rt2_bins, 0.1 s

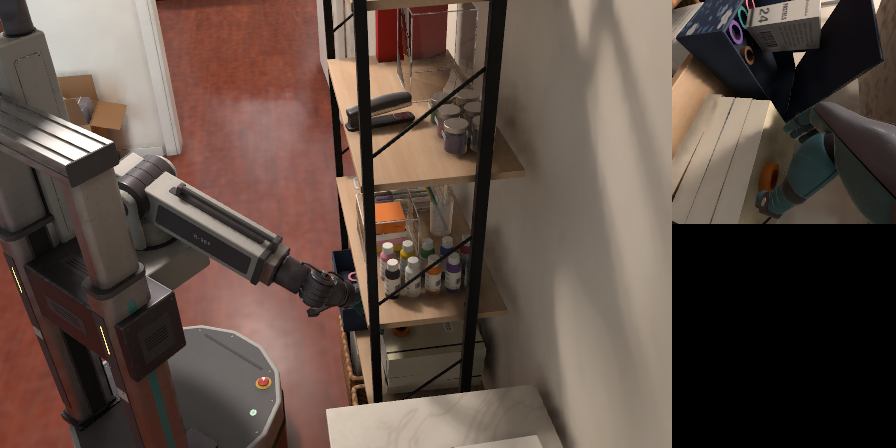R 314 -529 161, 24 -67 -70, 95 31 3, 87, tips 15 -4 122, 21 98 121, 4 99 123, -12 99 120, -28 97 101. Camera -773 -1304 1396, 62 53 -58, 62 -78 -4

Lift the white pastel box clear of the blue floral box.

0 131 138 127 128 125 141 29 128 128 128 128 128 128 128 128 128 128 128 128 128 128 128
